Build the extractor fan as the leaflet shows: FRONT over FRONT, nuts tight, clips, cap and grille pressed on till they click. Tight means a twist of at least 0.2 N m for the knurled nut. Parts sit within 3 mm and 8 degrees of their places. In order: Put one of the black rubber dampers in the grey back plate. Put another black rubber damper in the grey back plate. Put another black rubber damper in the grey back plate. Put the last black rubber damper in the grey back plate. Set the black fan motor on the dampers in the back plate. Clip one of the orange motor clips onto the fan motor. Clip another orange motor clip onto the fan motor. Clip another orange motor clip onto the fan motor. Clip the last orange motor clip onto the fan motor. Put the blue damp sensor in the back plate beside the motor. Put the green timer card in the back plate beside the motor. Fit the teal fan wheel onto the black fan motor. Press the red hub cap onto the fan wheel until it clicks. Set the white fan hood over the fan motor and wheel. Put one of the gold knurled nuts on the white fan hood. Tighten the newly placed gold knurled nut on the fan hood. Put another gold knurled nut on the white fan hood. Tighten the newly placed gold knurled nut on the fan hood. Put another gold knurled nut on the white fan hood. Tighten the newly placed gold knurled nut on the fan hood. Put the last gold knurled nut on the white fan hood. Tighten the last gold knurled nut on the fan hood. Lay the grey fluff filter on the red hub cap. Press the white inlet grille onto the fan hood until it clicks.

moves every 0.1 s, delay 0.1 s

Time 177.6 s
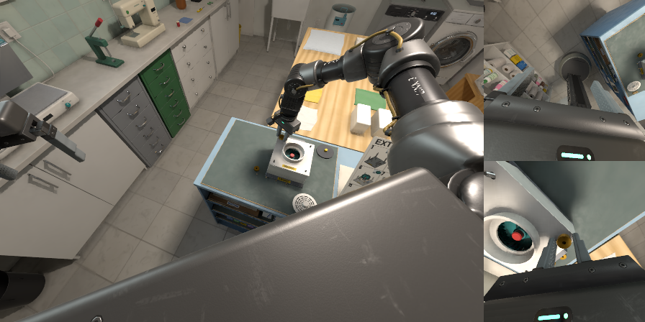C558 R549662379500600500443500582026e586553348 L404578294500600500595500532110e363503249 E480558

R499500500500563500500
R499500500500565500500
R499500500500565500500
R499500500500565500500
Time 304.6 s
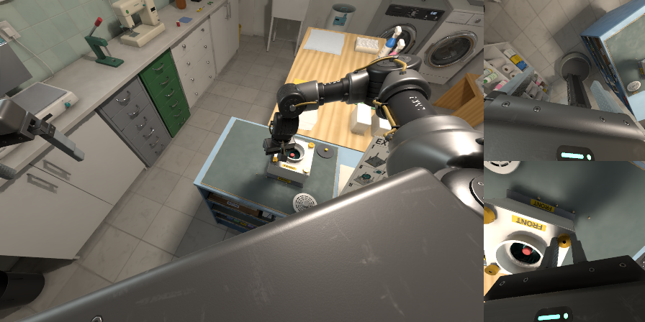C558 R537661347500600500402500480024e592568345 L404578294500600500595500532110e363503248 E480558

R500501499500448500500e498494502
R500500500500437500500
R500499500500434500500
R500499500500433500500e497493502
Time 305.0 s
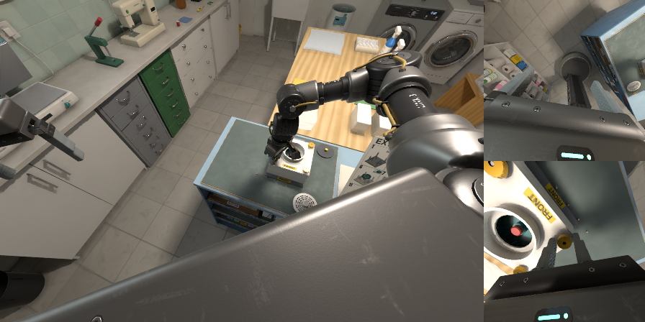C558 R537661347500600500435500424033e591566345 L404577294500600500595500532110e363503248 E480558

R501500500500432500500
R501500500500432500500
R500500500500432500500e497492502
R500500500500432500500
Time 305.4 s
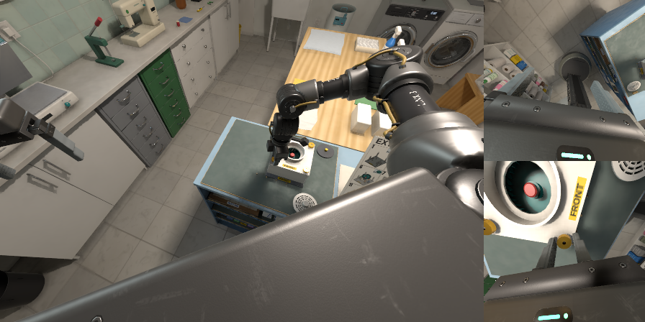C558 R537661347500600500516500401033e590564346 L404577294500600500595500532110e363503248 E480558

R500500500500433500500
R500500500500433500500e497492502
R500500500500433500500
R500499500500433500500
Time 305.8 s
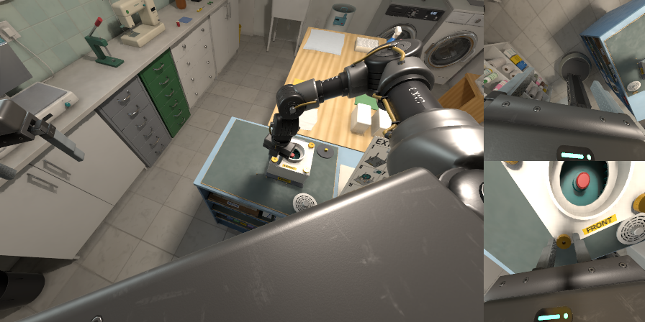C558 R537661347501600500587500450033e589561347 L404578294500600500595500532110e363503248 E480558

R500500499500433500500e496491502
R500500499500433500500
R500500500500433501500
R499499500500432500500
